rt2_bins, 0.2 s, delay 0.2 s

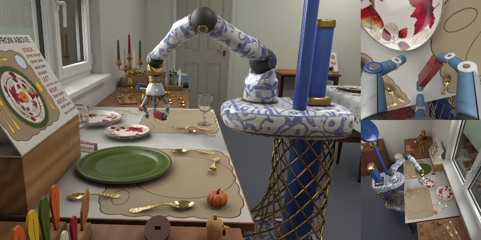R 518 -64 103, -1 0 -100, -81 -59 1, 76, tips 0 -43 146, 42 22 146, -42 22 147. Base. Camera 406 1384 457, 0 -97 -25, -100 0 2

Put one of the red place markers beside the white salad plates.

0 140 104 125 130 128 98 146 128 128 128 128 128 128 128 128 128 128 128 128
